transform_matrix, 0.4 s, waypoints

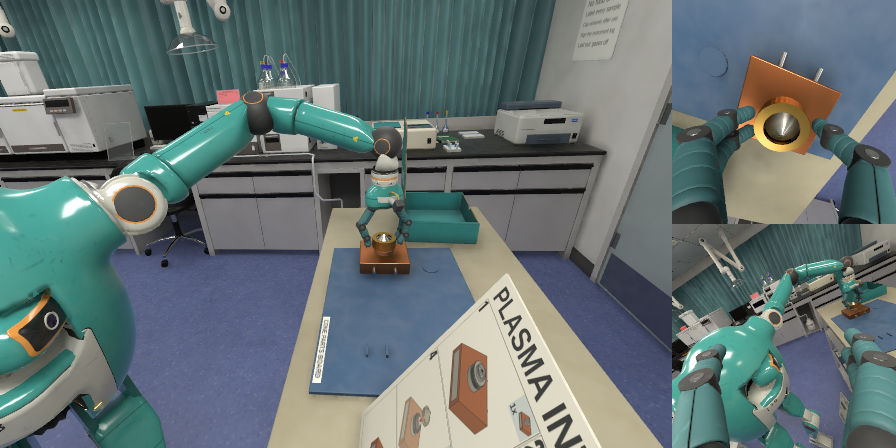R 370 -69 1218, -53 84 -9, 80 46 -39, 126, tips 0 -75 146, 12 74 147, -12 74 147. L 368 637 949, 0 -1 -100, -67 -74 1, 63, tips 0 40 146, 12 -39 146, -12 -40 146. Base. Camera 664 30 1327, -52 73 -44, 83 56 -5
right matrix: 0.290 0.796 -0.532 0.370 0.277 0.462 0.843 -0.069 0.916 -0.391 -0.086 1.218; gripper: 0.126; thumb: 0.000 -0.075 0.146; index: 0.012 0.074 0.147; middle: -0.012 0.074 0.147
left matrix: 0.743 -0.670 0.000 0.368 -0.669 -0.743 -0.007 0.637 0.005 0.005 -1.000 0.949; gripper: 0.063; thumb: 0.000 0.040 0.146; index: 0.012 -0.039 0.146; middle: -0.012 -0.040 0.146
base: 0.000 0.000 0.000

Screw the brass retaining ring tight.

left matrix: 0.983 0.183 -0.003 0.370 0.183 -0.983 -0.010 0.638 -0.004 0.009 -1.000 0.949; index: 0.012 -0.039 0.147; middle: -0.012 -0.040 0.147
